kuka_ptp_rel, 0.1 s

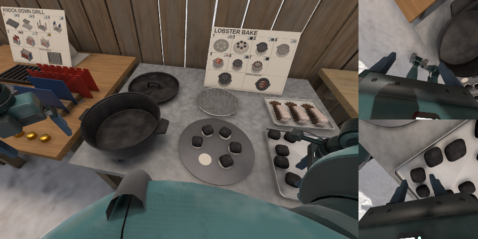R joints 15 119 -65 136 78 -37 -15, 183 -432 60, -1 0 -100, 71 -70 -1, 57. L joints 90 64 -82 119 -86 96 -108, 391 267 208, 1 0 -100, 29 -96 1, 110. Torso joints 321. Base. Camera 105 -19 526, 64 -16 -75, -25 -97 0

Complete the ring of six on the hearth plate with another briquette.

R: PTP_REL {A1 -0.49, A2 -1.84, A3 -0.52, A4 -0.90, A5 -2.29, A6 0.04, A7 1.53}
